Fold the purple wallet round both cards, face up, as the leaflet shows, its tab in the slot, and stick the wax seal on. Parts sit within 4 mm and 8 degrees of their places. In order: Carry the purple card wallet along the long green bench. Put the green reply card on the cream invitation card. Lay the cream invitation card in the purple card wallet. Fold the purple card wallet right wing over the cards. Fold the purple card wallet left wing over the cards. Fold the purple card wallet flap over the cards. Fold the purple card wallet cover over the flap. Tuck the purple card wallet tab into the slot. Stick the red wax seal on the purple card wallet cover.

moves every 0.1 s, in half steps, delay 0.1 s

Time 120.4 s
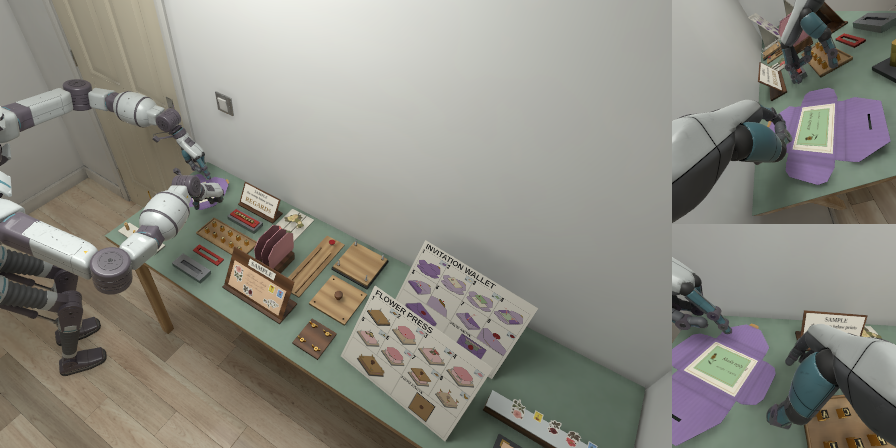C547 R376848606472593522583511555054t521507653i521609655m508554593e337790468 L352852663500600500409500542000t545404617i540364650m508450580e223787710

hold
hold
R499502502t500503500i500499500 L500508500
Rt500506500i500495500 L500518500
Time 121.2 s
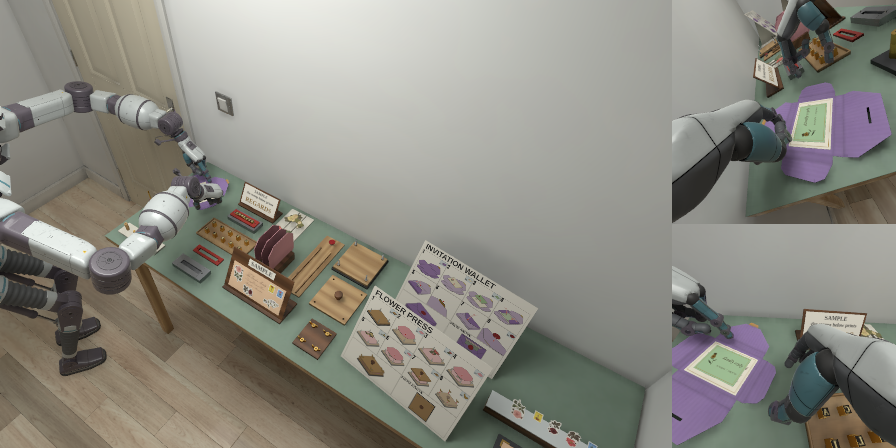C547 R375849606472593523583511554042t521515653i521601655m508554593e337790467 L352857663500600500410499543000t545404617i540364650m508450580e223790709

R499506502t500509500i501489500 L500516500
R497508501t500509500i501489500 L498510499
R498510499t500509500i501490500
R498510499t500508500i500495500 L500502500
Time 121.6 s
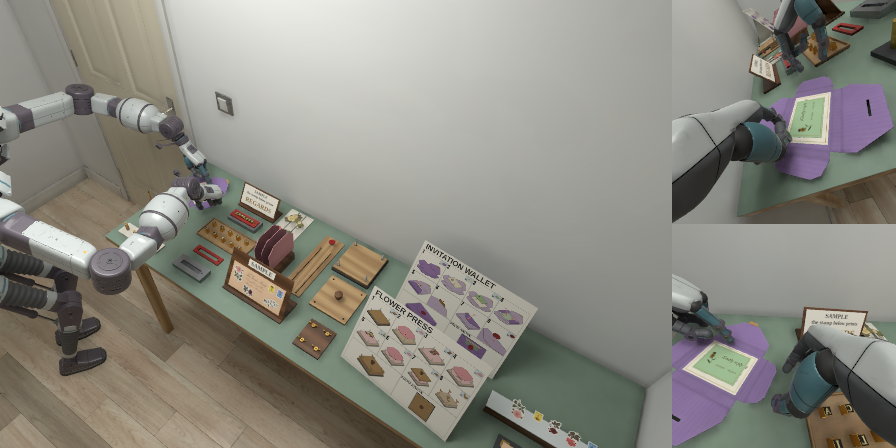C547 R375850606472593523583512554023t521527653i522587655m508554593e337791468 L352862663500600500410500543000t545404617i540364650m508450580e223792708

R500510500t500503500i500497500 Le499496502
R500510500t500503500
R500508500t501505499i501493499m500500499
R500504500t501500500i500499500m500500501 L500498500
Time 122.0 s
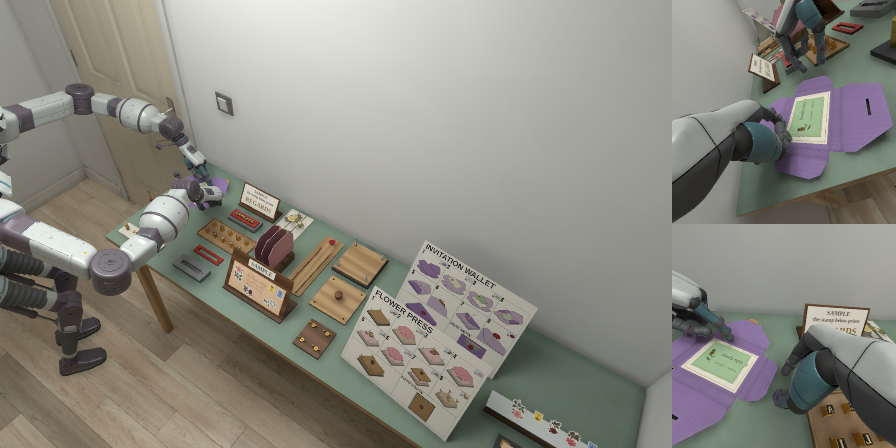C547 R375853606472593523583512554014t521534653i523582655m508554593e337792468 L352862663500600501410499543000t545404617i540364650m508450580e223791708

Rt500502500i500498500m500500501
Rt500499501i500503501
hold
Ri500501500
hold
L500502500
L500506500
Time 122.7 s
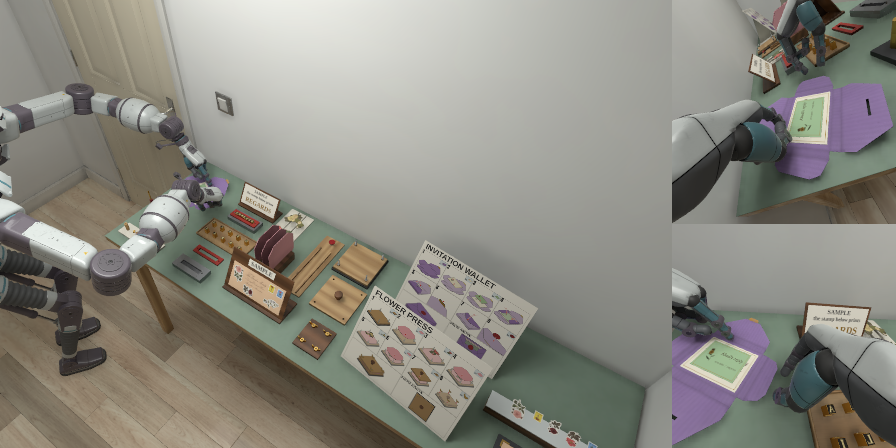C547 R375853606472593523583512554012t522535654i523580655m509554593e336792468 L352862663500600500410500543000t545404617i540364650m508450580e223791708

hold
hold
hold
R501502498
R501508498 L500504500
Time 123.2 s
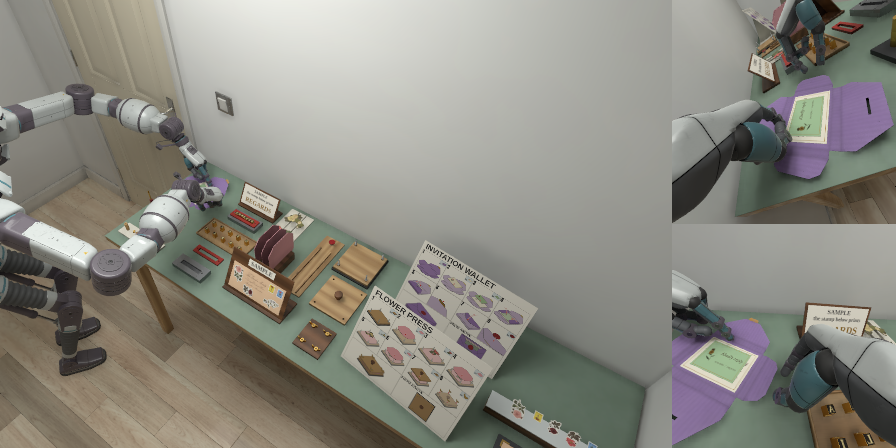C547 R375853606472593523583512554012t522535654i523580655m509554593e336792468 L352862663500600500410500543000t545404617i540364650m508450580e223792708

R501512498502500501500 L500506500
R500512500
R500508500 L500504500
R500508500 L500506500
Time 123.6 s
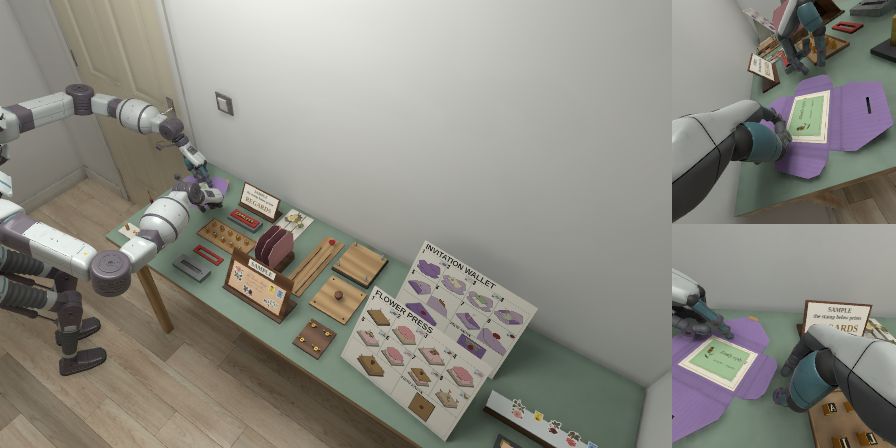C547 R375855606472593523583511554012t522535654i523580655m509554593e336793467 L352863663500600500410500543000t545404617i540364650m508450580e223792708

R500508500
R500510500 L500506500
R500508500
R500508500 L500506500
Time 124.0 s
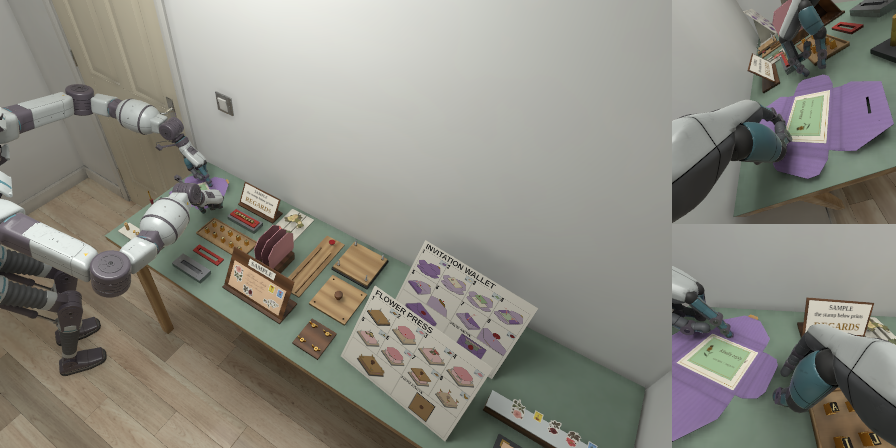C547 R375857606472593523583511554012t522535654i523580655m509554593e336794468 L352863663501600500410501543000t545404617i540363650m508450580e223792708

R502508501 Li501501500
R502508501 L500508500
R500500500
R500500500
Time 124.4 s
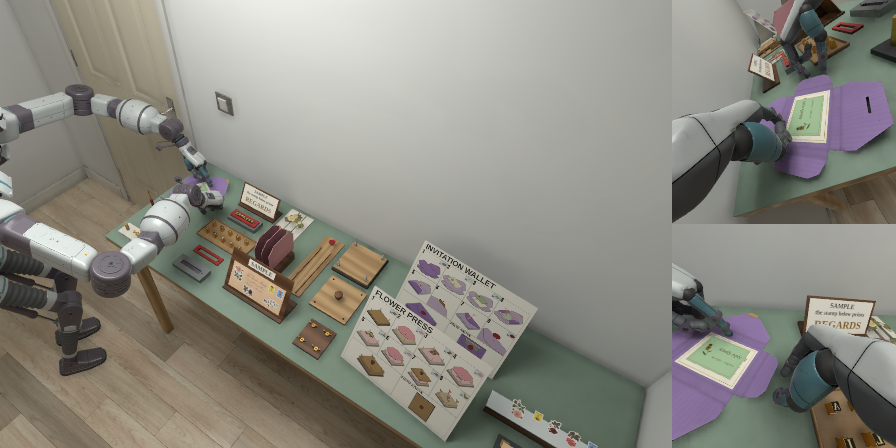C547 R375858606472593524583511554011t522535654i523580655m509554593e336795468 L352863663501600500410501543000t545404617i540363649m508450580e223793708

hold
L500506500
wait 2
R500500509502500501500i499501500 Li500502500
R501502516506500505500
R502504510517500511500 L500508500
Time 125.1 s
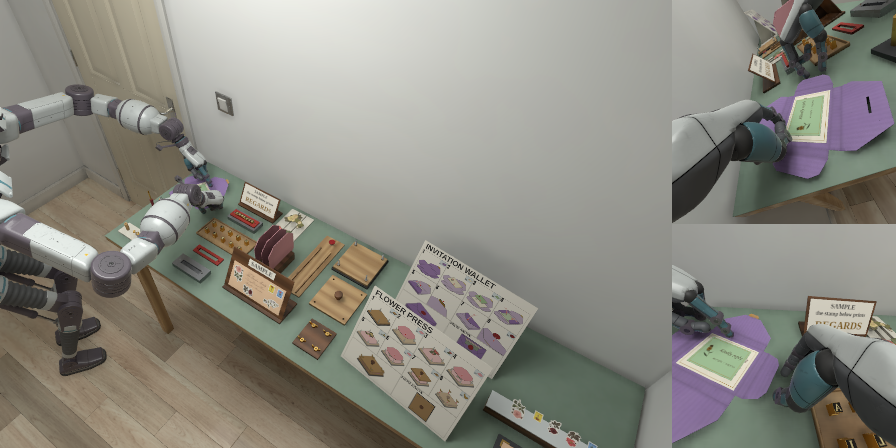C547 R375858607471593525583511554012t522535654i523580655m509554593e336795468 L352863663501600500410501543000t545404617i540364649m508450580e223793708

R504506500526500516500 Li500503501
R504508493531500518500 Li499503502
R504508493533500519500
R503510495533500519500 Li499504502
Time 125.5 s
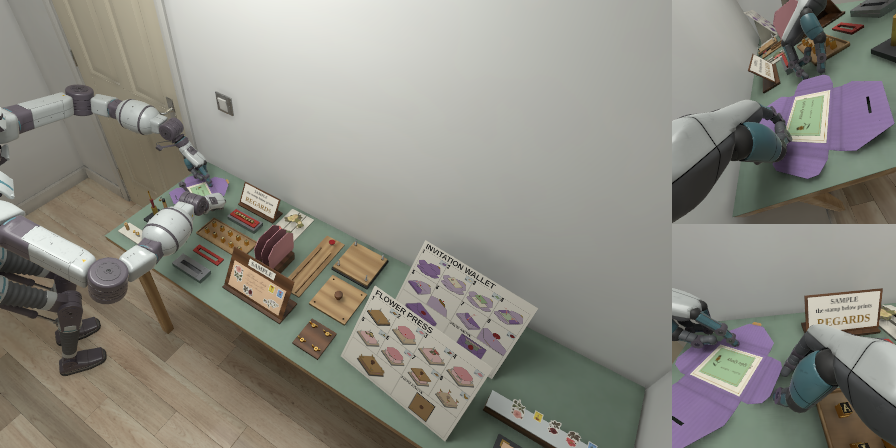C547 R375858608461582541582511557012t522535654i523581655m509554593e333799464 L352863662501600499410501543000t545404617i540364649m508450580e223793708

R503510499533500519500 Li500502501
R502510501527500517500
R499510506519498512500
R495506513511494506500e497518510
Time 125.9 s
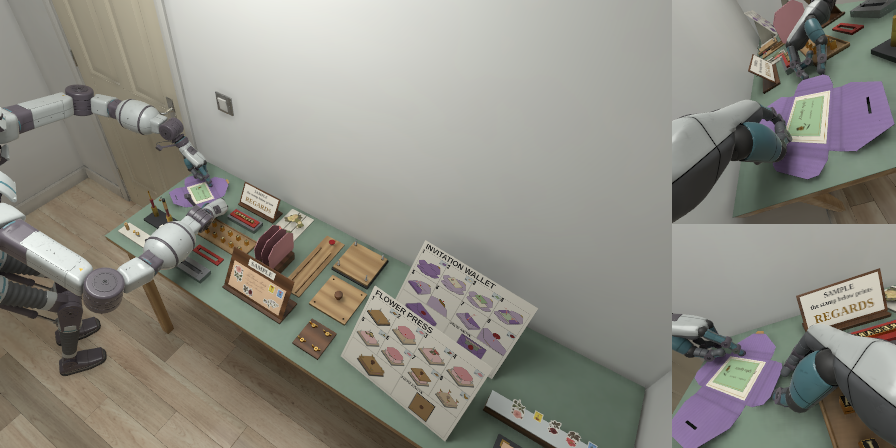C547 R375859608451567557580508559011t522535654i523580654m509554593e329806460 L352863662501600499410501543000t545404617i540364650m508450580e223793708

R493504517504490502500
R493504517502490501500i500503501
R494502515499490502500
R496502512499490502500i499504501
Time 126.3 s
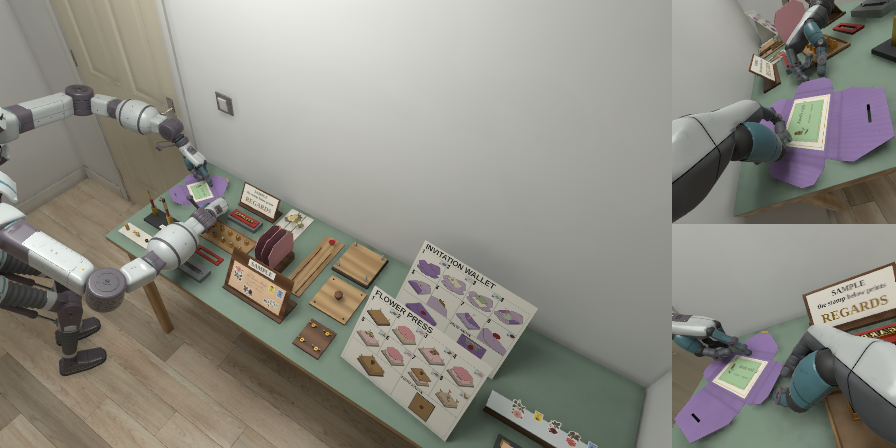C547 R374859611447564556576508564011t522535654i523578654m509554593e329809463 L352863663501600499410502543000t545404617i539364650m508450580e223793708

R497500510500490500500
R496496512498492499500i499506501 Li502501500
R493490517495494497500
R489486521487496491500i499507502 Li502500500
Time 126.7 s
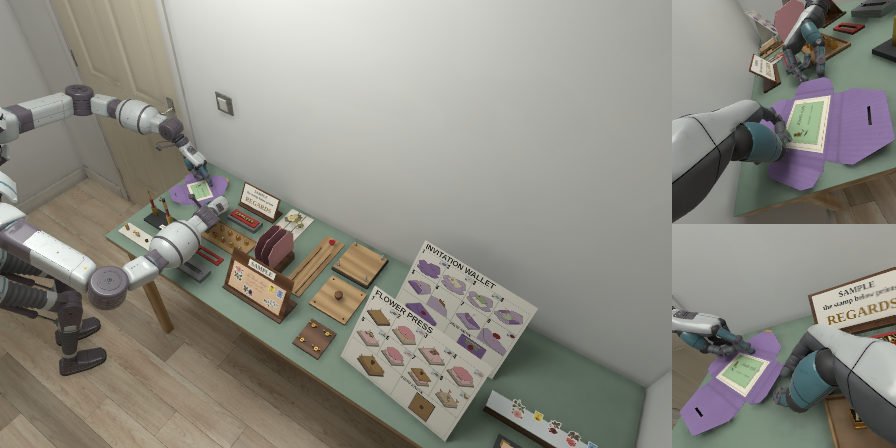C547 R374857612444565552573508568011t522535654i523578654m509554593e329810466 L352863663501600499409502542000t545404617i539365650m508450580e222793708

R485486524479496484500i499507502 Li503500500
R487484525473498479500
R487488525471500478500e529448531 Li502501501
R486490527472498476500i500499500e528452537
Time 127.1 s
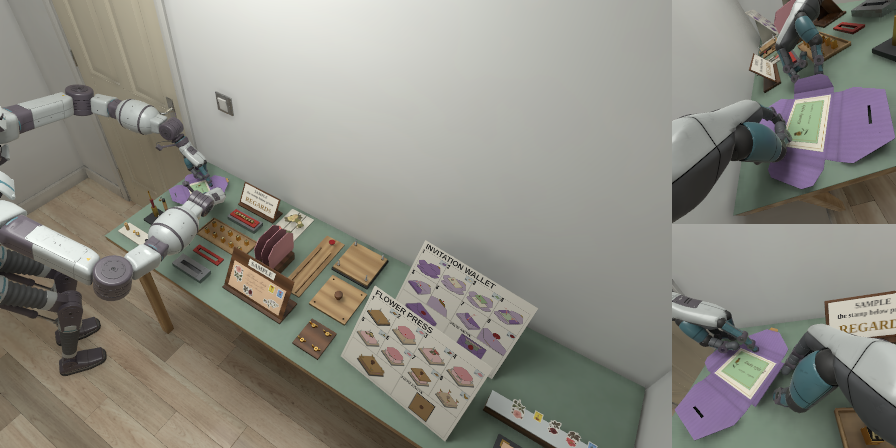C547 R371855616452579539573510568014t522535654i522585656m509554593e334803470 L352863663501600499409501542000t545404617i540364649m508450580e222793708

R486494527472496476500i500498499e524462544
R485500528472494476500i500498499e521472550
R488502528474490477500i500498499e521476551 Li502500500
R488506523475488478500e518480552
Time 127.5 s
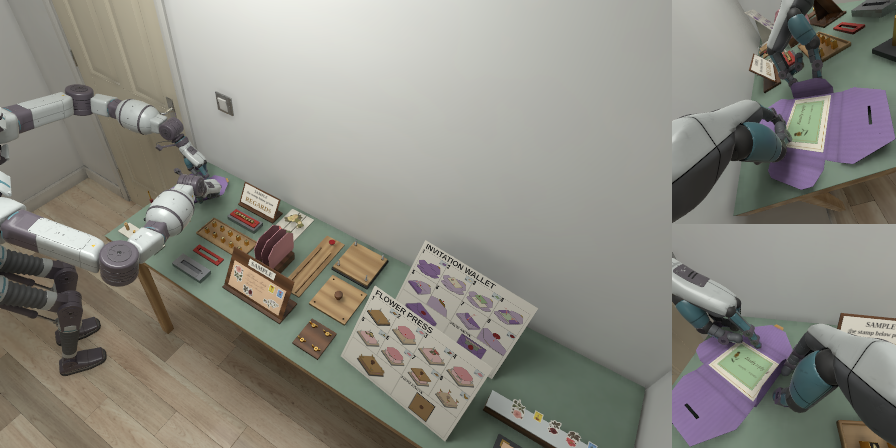C547 R369855621467592520572511568013t522535654i523582655m509554593e339794478 L352863663501600499409501542000t545404617i540364650m508450580e223793708

R490506519475486478500i500499500e514480550
R491504518477486479500e513478545
R491504518481484481500 Li501499499
R489500521483482484500
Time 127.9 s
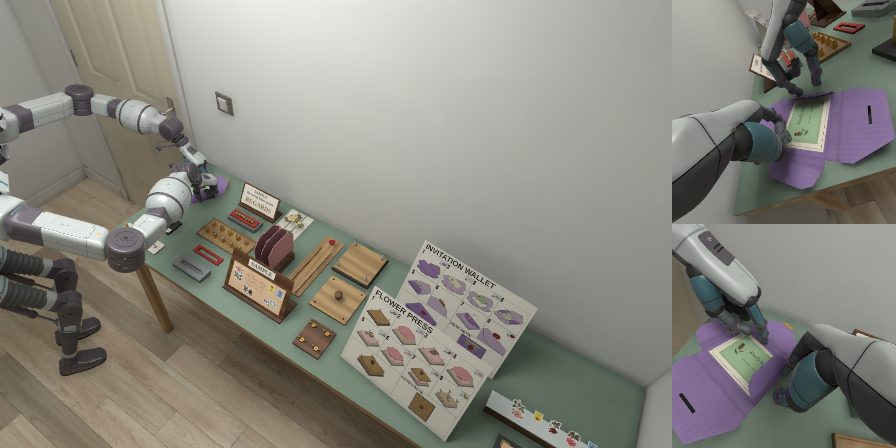C547 R367856624481598501568512573012t522535654i523581655m509554593e342789488 L352863663501600499409502542000t545404617i540364650m508450580e222793708

R486492527487478486500 Li501500500
R484494530491476486500
R484496530497478489500
R488502528498482495500
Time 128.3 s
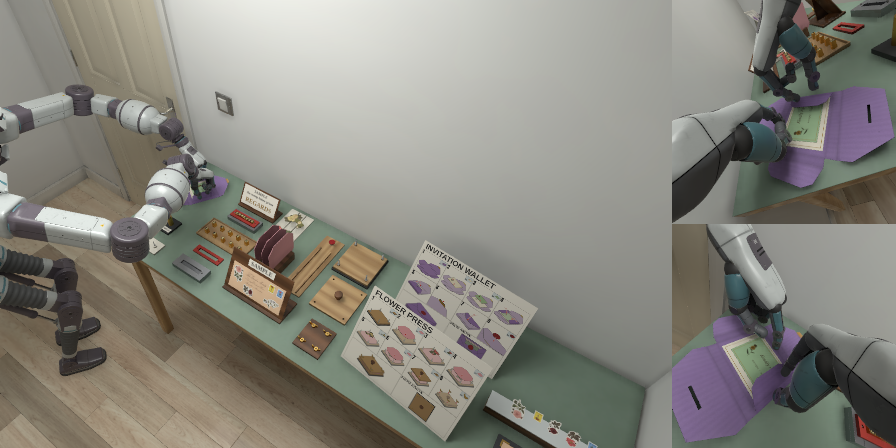C547 R364855629493599491556511582012t522535654i523581655m509554593e344787497 L352864663501600499410501543000t545404617i541362649m508450580e223793708

R491504522498486499500 Li501502500
R496506512500492500500
R501506503 Li500503501
R505506491
